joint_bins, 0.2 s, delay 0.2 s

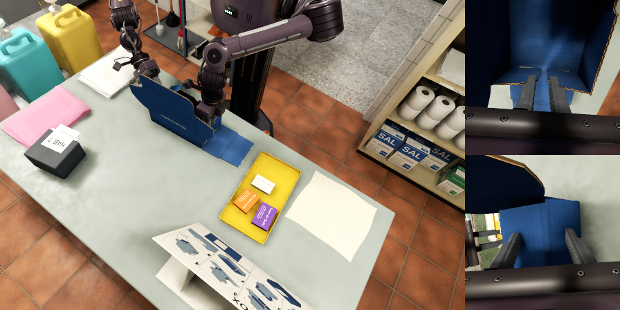R joints 90 68 -106 115 -24 11 149, 509 -106 942, 34 74 -58, -1 -61 -79, 65. L joints 120 22 -126 99 -61 22 -107, 501 108 933, 4 -1 -100, -100 2 -4, 19. Torso joints 689. Base. Camera 1046 426 1749, -49 -19 -85, -49 86 9

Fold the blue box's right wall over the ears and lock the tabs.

142 97 129 133 84 84 148 117 128 128 128 128 128 128 128 50 128 128 128 128
